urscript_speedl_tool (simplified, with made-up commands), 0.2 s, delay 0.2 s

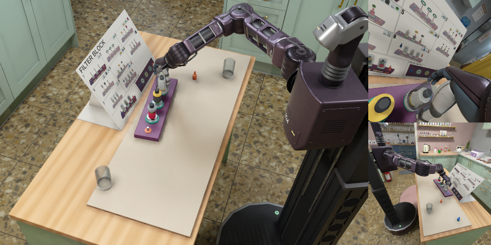R -49 1058 1212, 0 100 0, -55 0 84, 64, tips 10 0 104, 20 77 105, 6 78 105, -8 35 53, -18 33 47. Base. Camera 1168, 3 74 68, 100 -4 0

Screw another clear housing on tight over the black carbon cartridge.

speedl(in_tool([-0.058, 0.080, -0.062, -0.01, 0.01, -0.11]), a=5)
rq_move(63)
set_thumb([0.005, 0.004, -0.001])
set_index([0.000, 0.000, 0.000])
set_middle([0.000, 0.000, 0.000])
set_ring([0.001, 0.005, -0.001])
set_little([0.000, 0.002, 0.005])
set_base([0.000, 0.000, 0.00])
